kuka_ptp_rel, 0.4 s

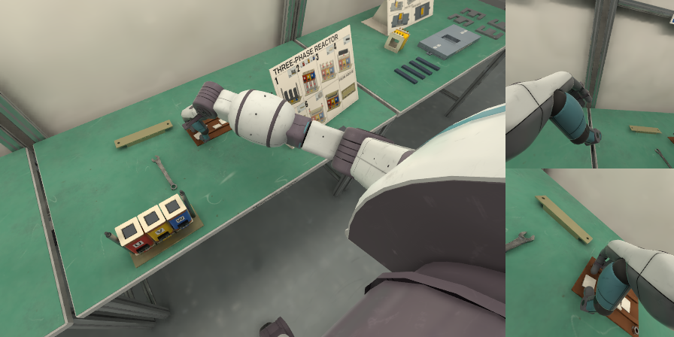R joints 46 35 -41 86 30 -61 26, 766 -239 776, -5 -3 -100, 99 12 -5, 19, tips 24 31 134, 25 86 135, 8 54 93. L joints 114 85 -117 110 82 -9 51, 682 402 1101, 31 -64 -71, -95 -21 -23, 71, tips 22 -12 153, 30 -104 155, 6 -104 155. Torso joints 536. Base. Camera 128 -41 1500, 45 -32 -83, -58 -82 0

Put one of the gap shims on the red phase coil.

R: PTP_REL {A1 -0.05, A2 -0.12, A3 -0.05, A4 -0.25, A5 -0.10, A6 0.21, A7 -0.04}
R: GRIP(17.8)
R: SET_thumb({thumb_x -1.0, thumb_y 2.1, thumb_z 0.0})
R: SET_index({index_x 0.1, index_y -2.2, index_z 0.0})
L: PTP_REL {A1 0.00, A2 -0.02, A3 -0.03, A4 -0.07, A5 0.25, A6 0.04, A7 -0.24}
